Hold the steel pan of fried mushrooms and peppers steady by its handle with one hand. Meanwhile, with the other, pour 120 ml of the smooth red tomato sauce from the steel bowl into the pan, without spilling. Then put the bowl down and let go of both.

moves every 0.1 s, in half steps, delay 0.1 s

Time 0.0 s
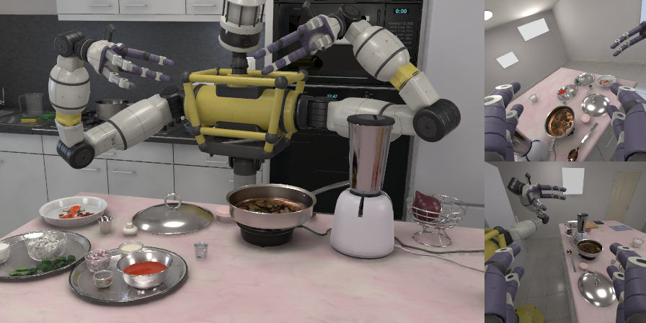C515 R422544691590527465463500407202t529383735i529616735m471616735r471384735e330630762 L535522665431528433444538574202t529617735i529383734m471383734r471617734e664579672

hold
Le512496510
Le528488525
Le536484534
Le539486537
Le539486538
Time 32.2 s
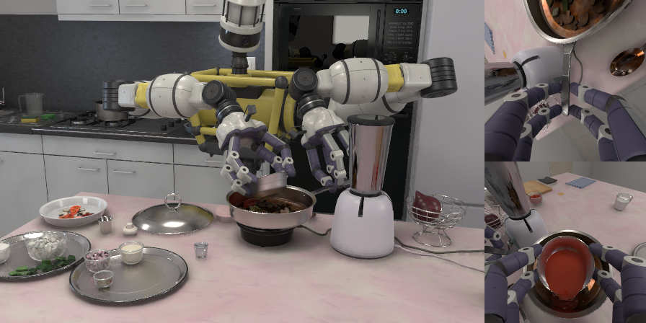C515 R519609596543561433416500446104t530437734i529566735m471561734r471441734e388568722 L576616617533579448471560575014t529520734i529480734m471481734r471521734e664545683

R499496502497500497500
R498496501
R498498501498500499500
R499498502496498499500
R499498502497498497500
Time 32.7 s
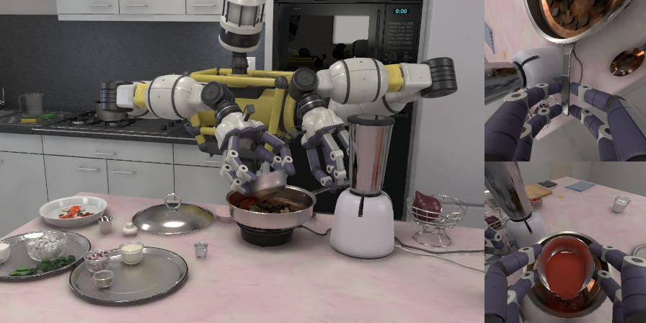C515 R519608596544558431416500446104t530437734i529566735m471561734r471441734e386568722 L576616617533579448471560575014t529520734i529480734m471481734r471521734e664545683

R498498501497500497500
hold
R501496502496500499500
Re495496503
R498498501499500498500
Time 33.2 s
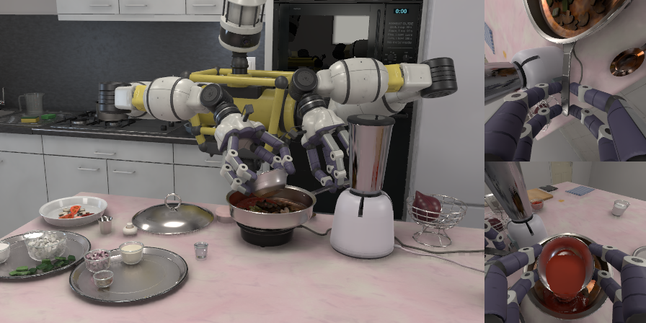C515 R519607597545555430416500446104t530437734i529566735m471561734r471441734e384569722 L576616617533579448471560575014t529520734i529480734m471481734r471521734e664545683

R498498501497500497500
hold
R499498502497500497500
hold
R499498502496500499500
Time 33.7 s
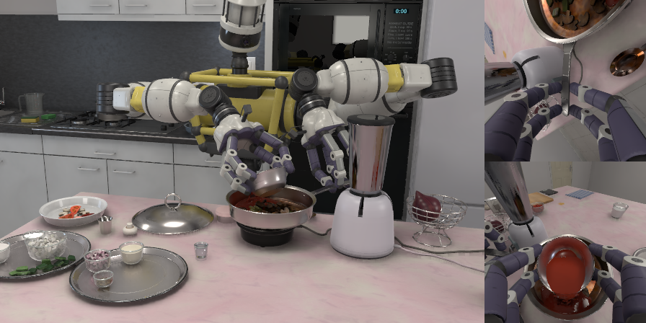C515 R518607597546552428416500446104t530437734i529566735m471561734r471441734e382570723 L576616617533579448471560575014t529520734i529480734m471481734r471521734e664545683

R499498502496500499500
hold
R498500501499500498500
R499498502497500497500
hold
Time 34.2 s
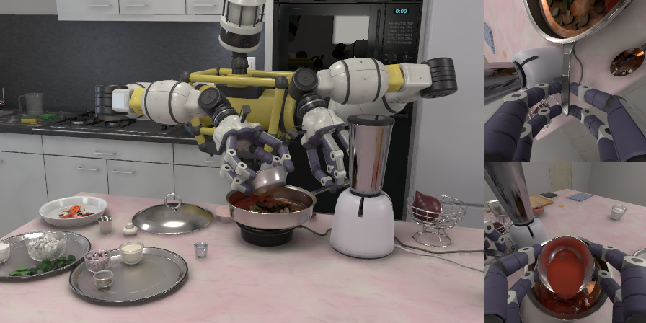C515 R518607597547549427416500446104t530437734i529566735m471561734r471441734e380572723 L576616617533579448471560575014t529520734i529480734m471481734r471521734e664545683

R499498502496500499500
R499498502497500497500
R498498501497500497500
R498496501496498499500
R499498502496498499500
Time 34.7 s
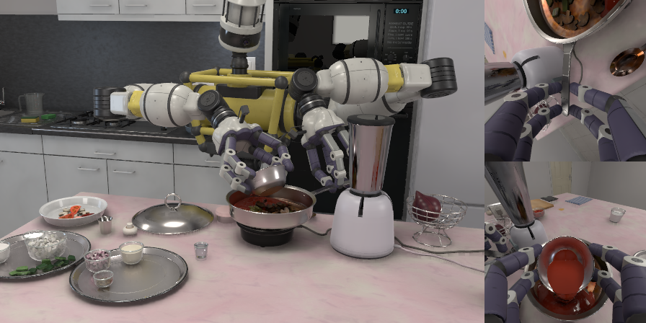C515 R518606597548546425416500446104t530437734i529566735m471561734r471441734e378574723 L576616617533579448471560575014t529520734i529480734m471481734r471521734e664545683

R499498502497500497500
R499498502
R499498502497500497500
hold
R499500502496500499500
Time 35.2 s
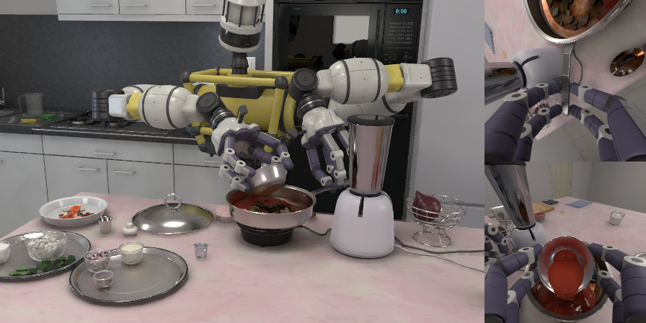C515 R518605598549543424416500446104t530437734i529566735m471561734r471441734e377576724 L576616617533579448471560575014t529520734i529480734m471481734r471521734e664545683

R499498502496500499500
R499498502497500497500
R498498501497500497500
hold
R499498502496500499500
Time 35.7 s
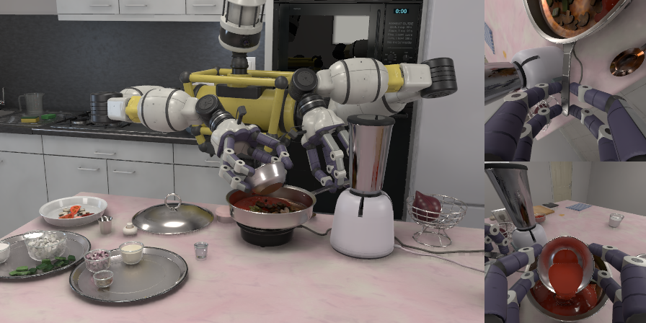C515 R518605598550540423416500446104t530437734i529566735m471561734r471441734e375579724 L576616617533579448471560575014t529520734i529480734m471481734r471521734e664545683

hold
hold
hold
hold
hold
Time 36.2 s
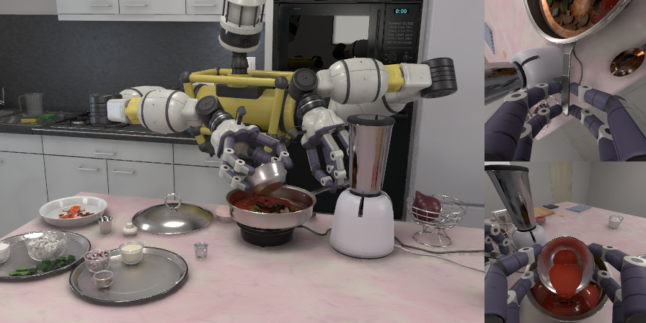C515 R518605598550539422416500446104t530437734i529566735m471561734r471441734e375580724 L576616617533579448471560575014t529520734i529480734m471481734r471521734e664545683

hold
R502504494512500508500
R505510489523500515500
R510508488528500517500
R507508490528502519500
